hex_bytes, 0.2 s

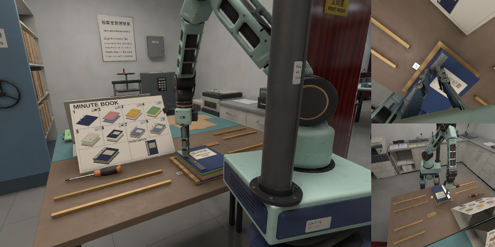R -10 338 805, 0 100 0, 16 0 99, 19. Base. Camera 411, -1 27 96, 100 3 0

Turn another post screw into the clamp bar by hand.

7FA7FA8018087F831DDC3800800800
